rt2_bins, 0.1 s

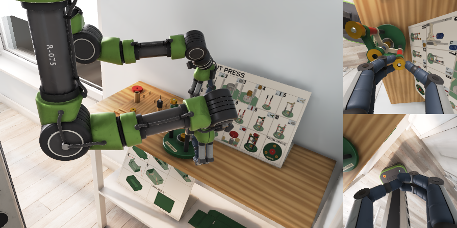R 422 -256 177, 0 0 -100, -28 -96 -1, 0, tips 0 -4 128, 12 4 130, -12 5 130. L 613 -5 199, -1 0 -100, 99 15 -1, 17, tips 0 18 145, 12 -16 146, -12 -16 146. Base. Camera -32 -770 770, 47 69 -55, 85 -52 7

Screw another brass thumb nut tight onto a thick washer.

0 128 128 128 128 128 128 255 128 128 128 128 128 128 128 128 128 128 128 128 128 127 117 251 128 128 128 128 128 128 128 128 128 128 128 128
